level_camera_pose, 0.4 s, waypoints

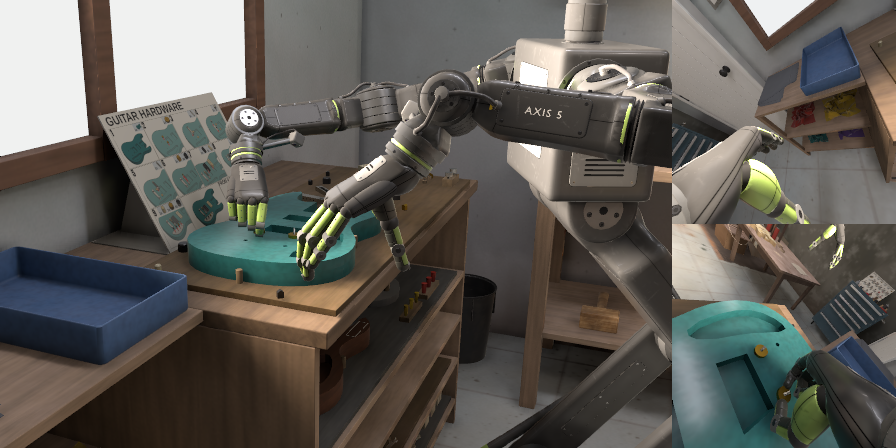R -144 444 1374, 1 100 0, 16 0 -99, 7, tips 18 30 106, 18 61 108, 7 44 69, -10 40 62, -21 40 55. L 28 312 861, 0 100 0, 99 0 14, 96, tips 15 12 123, 21 -106 124, 4 -106 125, -13 -107 122, -28 -104 102. Base. Camera 496, 0 29 96, 100 -1 0
R464611594501600500516500401007t500500500i500500500m500500500r500500500l500500500 L507578465500600500599500514096t500500500i500500500m500500500r500500500l500500500 B500500500

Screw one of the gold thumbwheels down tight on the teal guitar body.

R464611594501600500451500413000t501508497i502491496m500500496r500501496l500500497
